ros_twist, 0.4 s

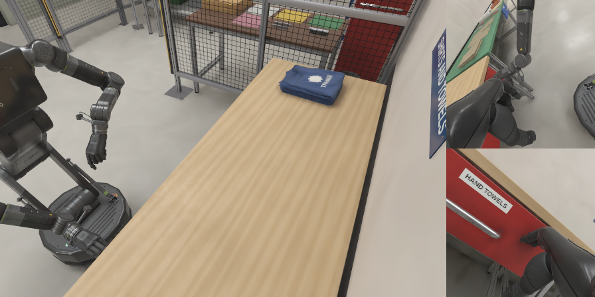R 566 -179 670, 64 0 -77, 77 0 64, 96, tips 15 -12 123, 21 102 126, 4 107 125, -13 107 121, -28 103 103. L 333 83 853, 0 0 -100, -26 97 0, 46, tips 15 -5 124, 15 -88 125, 6 -44 74, -10 -40 66, -21 -39 60. Base. Camera 1205 -363 1761, -33 61 -72, 88 47 0

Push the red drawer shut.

right_twist: {linear: {x: 0.023, y: 0.002, z: 0.000}, angular: {x: 0.00, y: 0.00, z: 0.00}}
right_gripper: {position: 0.096}
right_thumb: {thumb_x: 0.000, thumb_y: 0.000, thumb_z: 0.000}
right_index: {index_x: 0.000, index_y: 0.000, index_z: 0.000}
right_middle: {middle_x: -0.002, middle_y: -0.009, middle_z: 0.001}
right_ring: {ring_x: 0.000, ring_y: 0.000, ring_z: 0.000}
right_little: {little_x: 0.000, little_y: 0.000, little_z: 0.000}
left_twist: {linear: {x: 0.001, y: 0.000, z: 0.000}, angular: {x: 0.00, y: 0.00, z: 0.00}}
left_gripper: {position: 0.046}
left_thumb: {thumb_x: 0.000, thumb_y: 0.000, thumb_z: 0.000}
left_index: {index_x: 0.000, index_y: 0.000, index_z: 0.000}
left_middle: {middle_x: 0.000, middle_y: 0.000, middle_z: 0.000}
left_ring: {ring_x: 0.000, ring_y: 0.000, ring_z: 0.000}
left_little: {little_x: 0.000, little_y: 0.000, little_z: 0.000}
cmd_vel: {linear: {x: 0.000, y: 0.000}, angular: {z: 0.000}}
